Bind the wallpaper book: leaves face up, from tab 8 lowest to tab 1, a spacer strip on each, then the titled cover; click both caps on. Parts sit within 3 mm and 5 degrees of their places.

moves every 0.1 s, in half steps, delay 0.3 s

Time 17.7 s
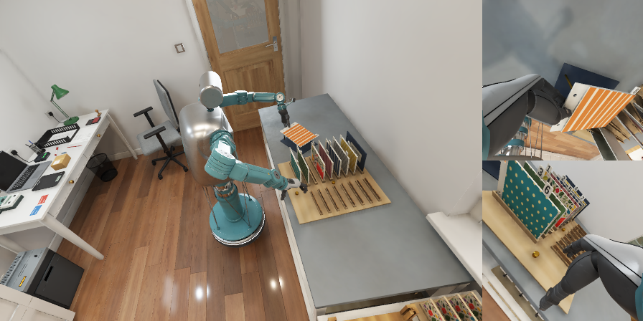C543 R518747432500600500595500531096t515488623i521606624m504606625e451647400 L533751576511517402509402484000t515460624i521449626m506448625e458707629

L500510500
L500510500
L500510500
hold
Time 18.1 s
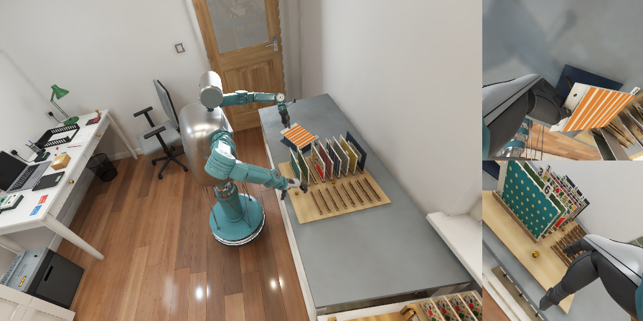C543 R518747432500600500595500531096t515488623i521606624m504606625e451647400 L533753576511518402509402483000t515460624i521449626m506448625e458708628

hold
hold
L500508500502500501500t504476490i498518492m499508496
L500518500504500502500t501496499i500503499m500501499
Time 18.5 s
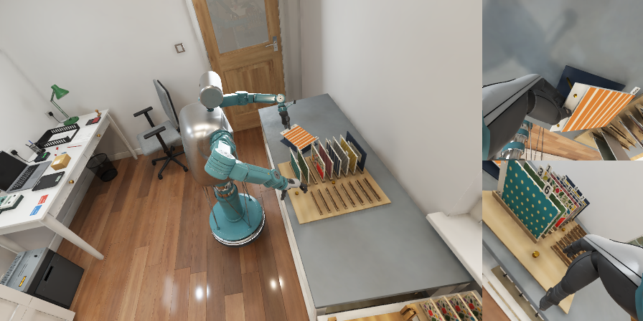C543 R518747432500600500595500531096t515488623i521606624m504606625e451647400 L533754576511518402509402483000t515460624i521449626m506448625e458708627

L500522500510500507500t500501500i500499500m500499500
L501518498516500512500t500501500i500499500m501498500
L501516498522500515500t500501499i500498499m501498500
L501518498524500515500t500502500i500498500m501497500
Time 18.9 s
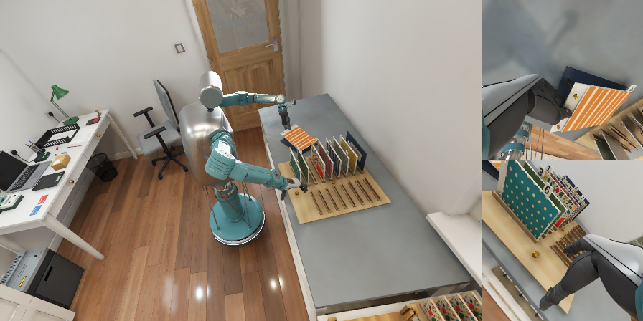C543 R518747432500600500595500531096t515488623i521606624m504606625e451647400 L533757576510520403511402481000t516462624i521448626m505448625e459709626

L503518499524500515500t500505499i500491499m500494500
L502518501522500515500t499505500i500492500m499493500
L496510505516500509500t499503500i500495499m498496500
L491502511i500499500
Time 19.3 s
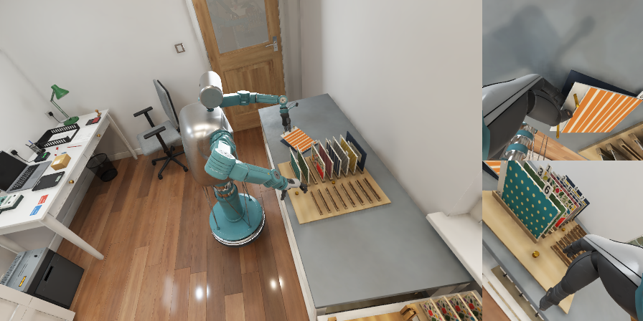C543 R518747432500600500595500531096t515488623i521606624m504606625e451647400 L533761576508536407521408466004t516464624i521445626m506444625e464706621

L485496522
L482492529
L479482532e479486536
L480474528
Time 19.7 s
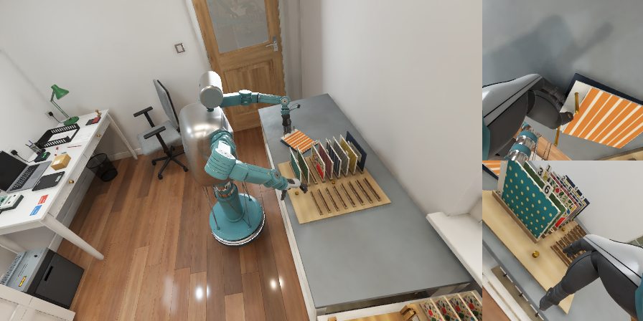C543 R518747432500600500595500531096t515488623i521606624m504606625e451647400 L532763578505544411526413458014t515467624i521439625m504439625e464704622

L487480518
hold
hold
hold
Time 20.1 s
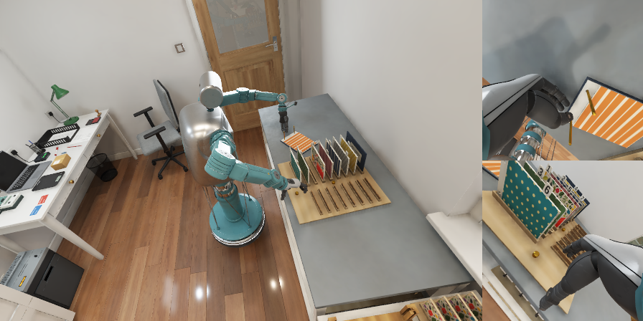C543 R518747432500600500595500531096t515488623i521606624m504606625e451647400 L528760584506544411526413458013t515467624i521439625m504439625e460702628

L500500500
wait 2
L500490500503502499500t500502500i500497500m500498500
L501478503506504496500
L500466504514512493500m500498500
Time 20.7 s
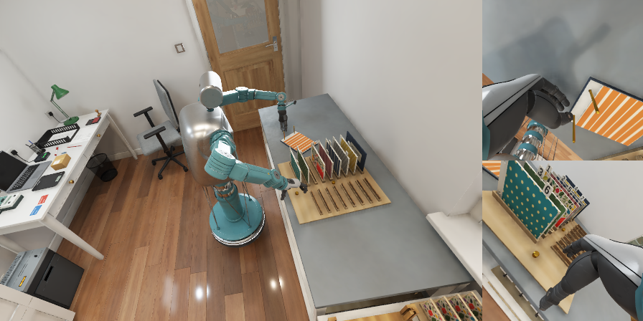C543 R518747432500600500595500531096t515488623i521606624m504606625e451647400 L528759584505544410526413458013t515467624i521439625m504439625e460702628

L499462506523520489500
L498456508532530484500
L498456510537534482500
L498456510542536480500
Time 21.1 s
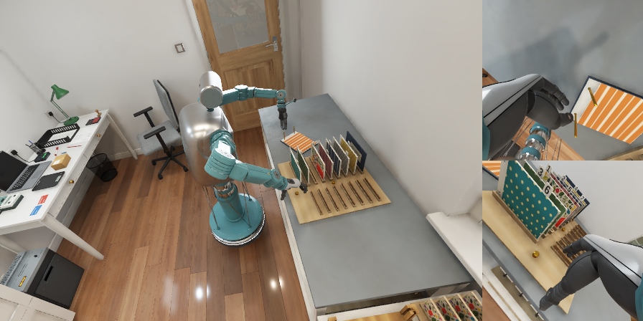C543 R518747432500600500595500531096t515488623i521606624m504606625e451647400 L528753585501553415517416448018t515469624i521437625m504437625e461697630

L497456507542538480500
L497458507542538480500
L495460506542536480500e502452501
L494462508542536480500e500452500
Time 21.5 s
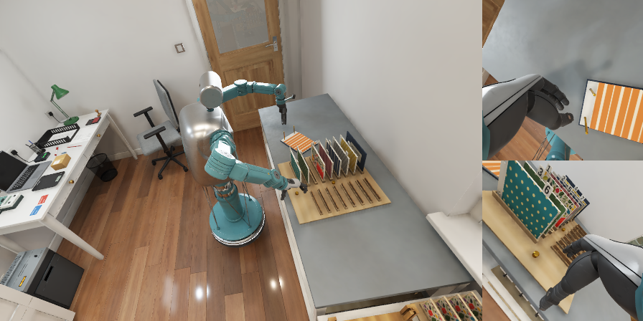C543 R518747432500600500595500531096t515488623i521606624m504606625e451647400 L527745588490576435490435425018t515469624i521437625m504437625e462687630

L494462508542536480500
L493464506542536480500
L493466506542536480500
L493470506537534482500
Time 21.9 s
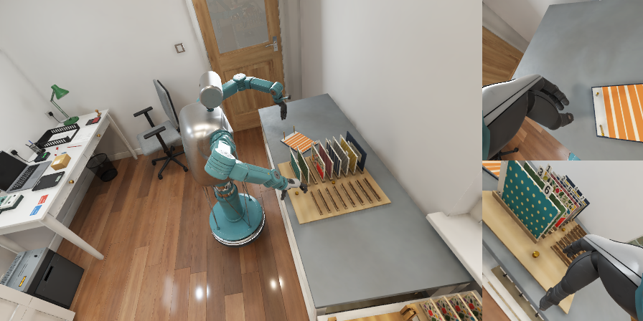C543 R518747432500600500595500531096t515488623i521606624m504606625e451647400 L526737591489593465460464416018t515469624i521437625m504437625e462678631

L493476506531528486500
L494484504522518490500
L497488501514512493500
hold
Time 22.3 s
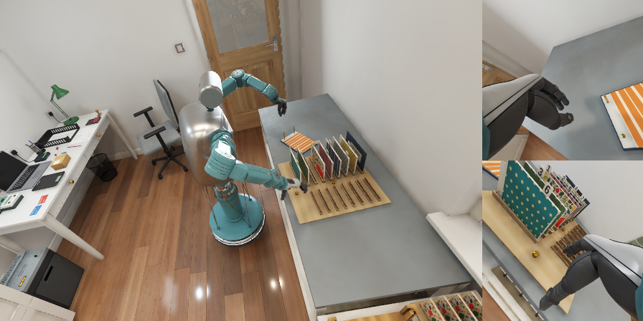C543 R518747432500600500595500531096t515488623i521606624m504606625e451647400 L524731593497600493437493422018t515469624i521437625m504437625e461672631

hold
hold
R500496500 L500494500e499508502
R500482500e493488497 L498480499500500500500e497528503
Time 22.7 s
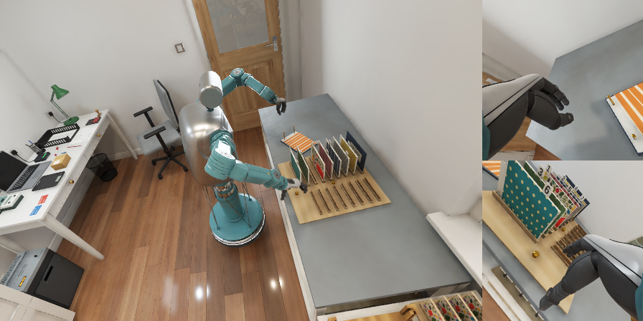C543 R518747432500600500595500531096t515488623i521606624m504606625e451647400 L524730594500600500433500426018t515469624i521437625m504437625e461671631

R500464500e489474495 L498462499e493538501
R498450499e490458498 L497450501e492536494
R498450499e495456497 L499452502e492526490
R500454500e497458497 L502458501e491520485
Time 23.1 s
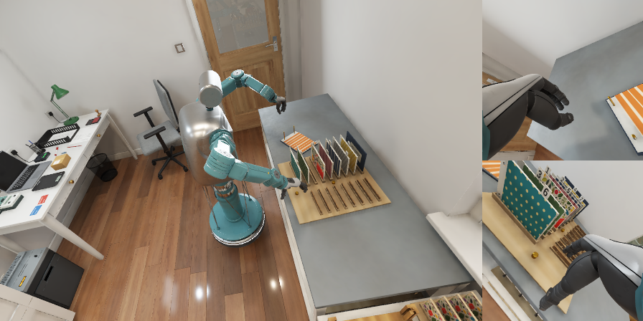C543 R518743432500600500595500531096t515488623i521606624m504606625e450644400 L524725594500600500433500426018t515469624i521437625m504437625e460675632

R502460501e499464493 L503462499e494522480
R502470501e499476488 L500472500e491526476
Re501492487 Le491536476
hold
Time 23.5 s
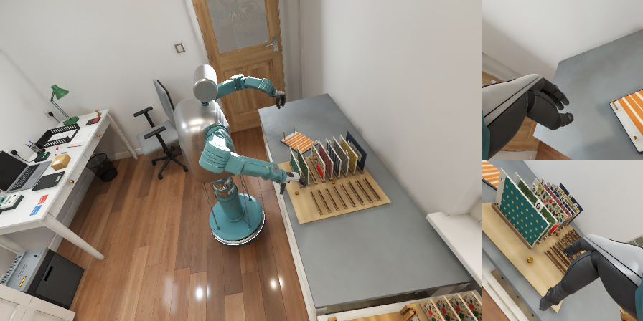C543 R518733432500600500595500531096t515488623i521606624m504606625e449635399 L524715594500600500433500426018t515469624i521437625m504437625e458680628

hold
hold
hold
hold
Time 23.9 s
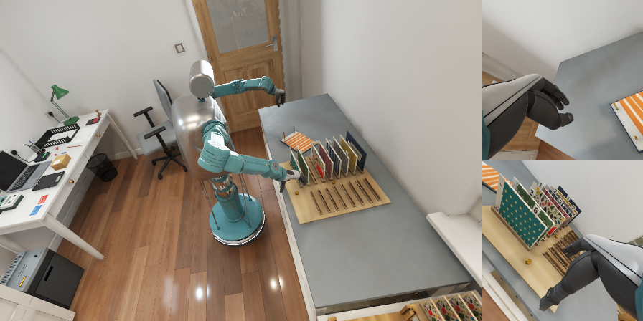C543 R518731432500600500595500531096t515488623i521606624m504606625e450634397 L524714594500600500433500425018t515469624i521437625m504437625e457685626

B501499498
L502500501 B503493490
B507486478
L503500495 B511478466
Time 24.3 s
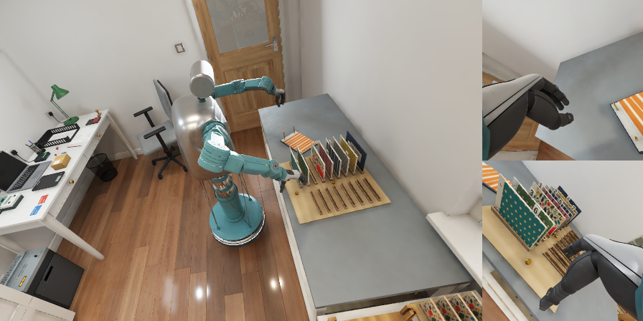C543 R518731432500600500595500531096t515488623i521606624m504606625e449634397 L524714594500600500433500426018t515469624i521437625m504437625e458685625

B514470455
B517463446
B519459438
B520455432
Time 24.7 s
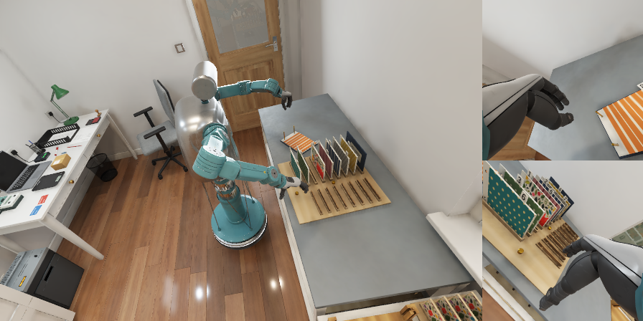C543 R516731414500600500598500521096t515488623i521606624m504606625e444634386 L538714574500600500426500433018t515469624i521437625m504437625e475685612

B521452428
B522450425
B522451425
B521452427
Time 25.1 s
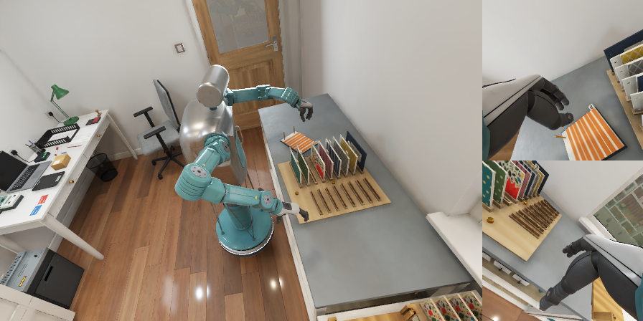C543 R506731376500600500600500501096t515488623i521606624m504606625e430634364 L561714529500600500414500449018t515469624i521437625m504437625e507685579

B520455432
B519459438
B517464445
B514470454
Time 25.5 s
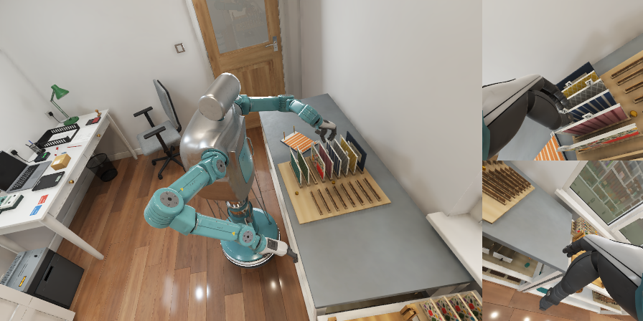C543 R486731339500600500598500478096t515488623i521606624m504606625e410634344 L574714475500600500405500470018t515469624i521437625m504437625e533685536

B511477464
B508484476
B504492488
hold
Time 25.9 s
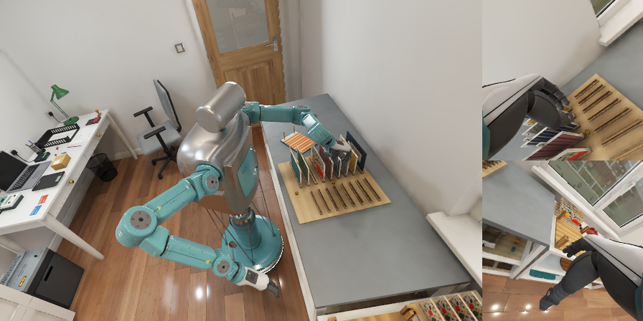C543 R469731317500600500593500464096t515488623i521606624m504606625e395634334 L576714439500600500401500484018t515469624i521437625m504437625e544685506

hold
hold
hold
L501502498
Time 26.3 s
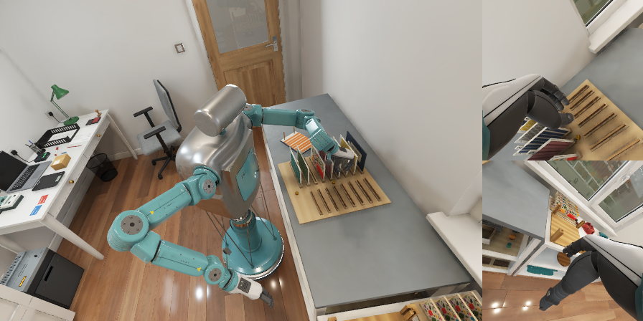C543 R467731315500600500593500462096t515488623i521606624m504606625e392634332 L576714435500600500401500486018t515469624i521437625m504437625e546685502

L502514501
L505532503497502501500
L507560503497504503500
L509588504497504503500
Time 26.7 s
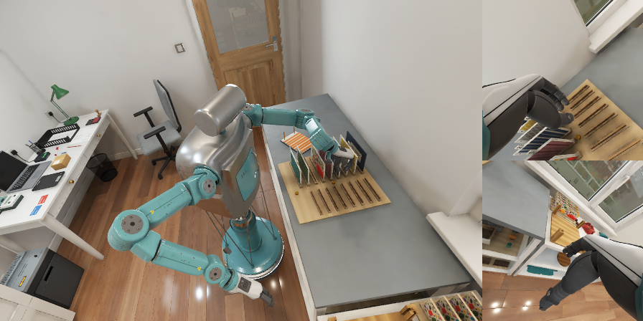C543 R467731315500600500593500462096t515488623i521606624m504606625e392634333 L576715434500600500401500486018t515469624i521437625m504437625e545685502

L507618503
L503632503e477554511
L496626500501498498500e478548501
L492606498503494497500e480540491
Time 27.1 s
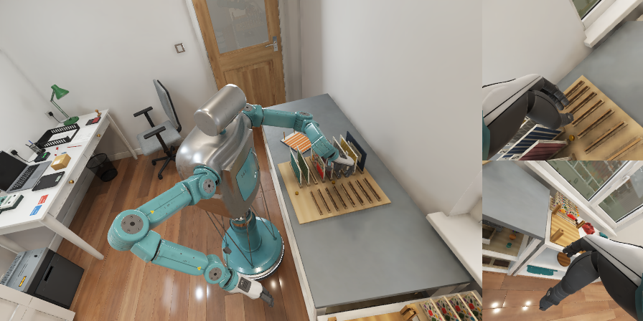C543 R467731315500600500593500462096t515488623i521606624m504606625e392634332 L578732435498600498401498488018t515469624i521437625m504437625e543694505

L493574497
L496546498501498498500
L500522500
hold
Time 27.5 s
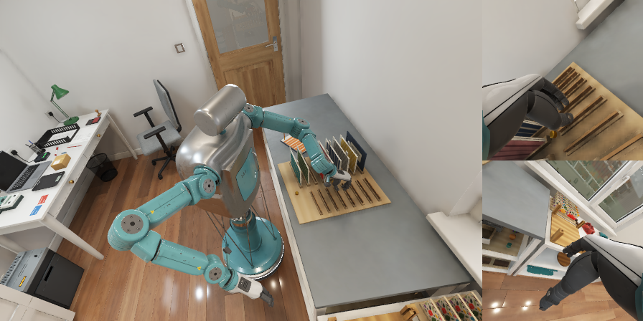C543 R467731315500600500593500462096t515488623i521606624m504606625e392634332 L577755435499600500401499486018t515469624i521437625m504437625e538702504

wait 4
L499498502
hold
hold
hold
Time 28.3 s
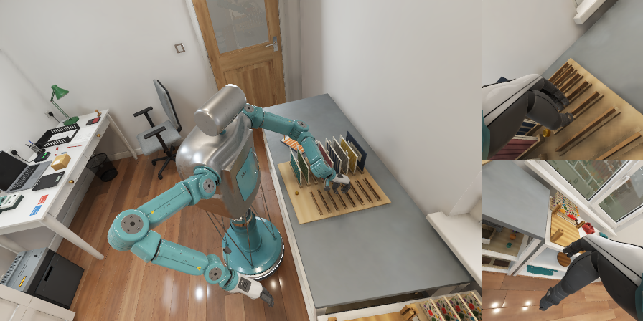C543 R467731315500600500593500462096t515488623i521606624m504606625e392634332 L577758435500600500401500486018t515469624i521437625m504437625e538704504

L501510498t501496500i500505500m500505500
L500520496
L499526497m500505500
L500526500t500497500i500505500m500505500
L500518500t500497500i500505500m500505500
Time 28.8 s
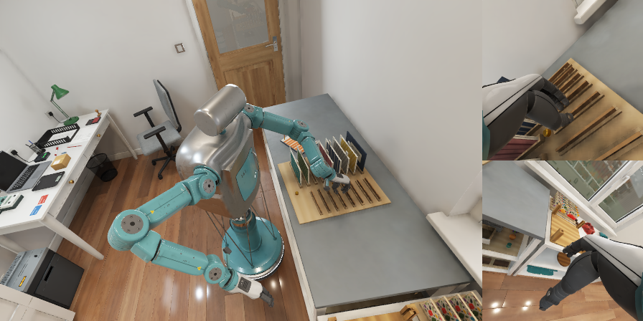C543 R467731315500600500593500462096t515488623i521606624m504606625e392634332 L577759435500600500401500486014t515468624i521439625m504439625e537704503

L501508498i500505500m500505500
Lt500497501i500506500m500505500
L498502499t500497501m500500499
Lt500499500i500502499m500501499
